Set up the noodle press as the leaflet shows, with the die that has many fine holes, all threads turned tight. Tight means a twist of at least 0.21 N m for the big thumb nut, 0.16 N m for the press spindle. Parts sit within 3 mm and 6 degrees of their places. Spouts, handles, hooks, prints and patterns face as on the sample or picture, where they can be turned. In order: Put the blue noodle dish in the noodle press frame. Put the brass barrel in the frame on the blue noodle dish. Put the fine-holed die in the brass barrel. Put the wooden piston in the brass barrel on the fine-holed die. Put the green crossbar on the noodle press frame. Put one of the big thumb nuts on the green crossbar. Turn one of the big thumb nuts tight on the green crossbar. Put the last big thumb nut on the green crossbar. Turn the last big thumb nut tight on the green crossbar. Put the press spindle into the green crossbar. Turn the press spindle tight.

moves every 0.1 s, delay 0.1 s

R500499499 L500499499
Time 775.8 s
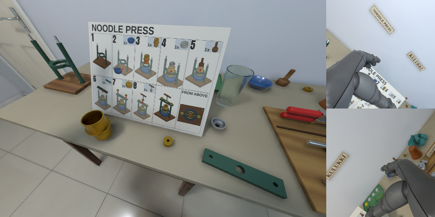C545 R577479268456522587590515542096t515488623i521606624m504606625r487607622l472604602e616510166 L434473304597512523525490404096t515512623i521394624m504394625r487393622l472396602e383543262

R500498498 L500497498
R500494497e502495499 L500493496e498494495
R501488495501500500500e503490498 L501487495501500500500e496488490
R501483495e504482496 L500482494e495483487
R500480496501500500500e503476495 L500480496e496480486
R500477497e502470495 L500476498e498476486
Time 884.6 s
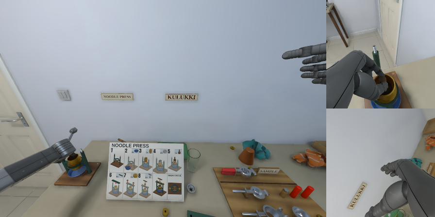C524 R578499315456521587590515542096t515488623i521606624m504606625r487607622l472604602e618513204 L361630370498585552600502501003t515466623i516441625m506455563r490457556l478458551e375576269

hold
L503507503499508500500
L502508503499516500500
L501510501499520500500
L503511501500517500500
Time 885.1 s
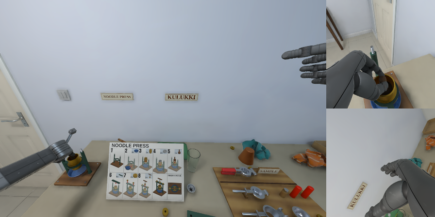C524 R578499315456521587590515542096t515488623i521606624m504606625r487607622l472604602e618512204 L361630370503586552600502491003t516466623i516441625m506455563r490457556l478458551e373576266

L505512502499504500500
L507512503499491500500
L508512503498483499500e510506518
L508512503498480499500
L508512503498480499500
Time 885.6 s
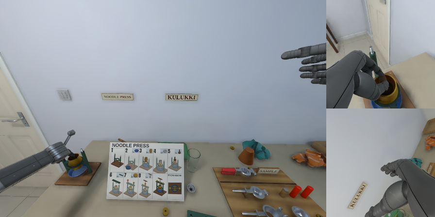C524 R578499315456521587590515542096t515488623i521606624m504606625r487607622l472604602e618512205 L361631370503585552599503490003t518465623i516440625m506455563r490457556l478458551e373576267

L507512502498482499500
L505512502498495499500
L503511502499509500500
L502510502498517501500
L502508502498516501500
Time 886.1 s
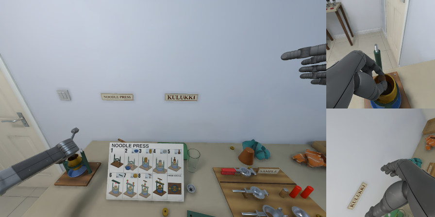C524 R578500315456521587590515542096t515488623i521606624m504606625r487607622l472604602e618512204 L361631370495585552600503506002t515463622i516438626m506455563r490457556l478458551e376578271

L503507502498510501500
L504508503499505500500
hold
hold
hold
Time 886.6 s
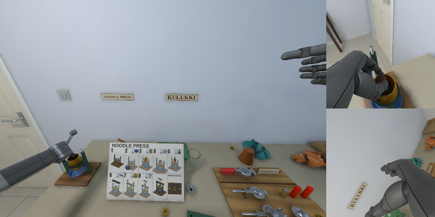C524 R578499315456521587590515542096t515488623i521606624m504606625r487607622l472604602e618512204 L361631370501586552600505491002t517464622i516439626m506455563r490457556l478458551e374577267

L502506505494500500500
L501505508489501501500
L500505512485501500500
L500506512484501499500
L502507509t501470485
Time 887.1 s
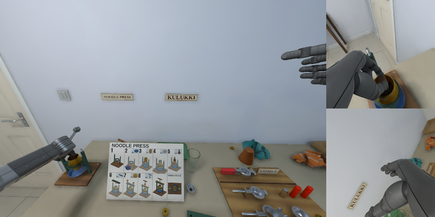C524 R578499315456521587590515542096t515488623i521606624m504606625r487607622l472604602e618512204 L361632372501592539599503490002t517465622i516440625m506455563r490457556l478458551e376577272

L502504502498500502500
L503505496508500505500e493500489
L503505492514500506500e488500480
L504506488518500506500
L505505487519500506500
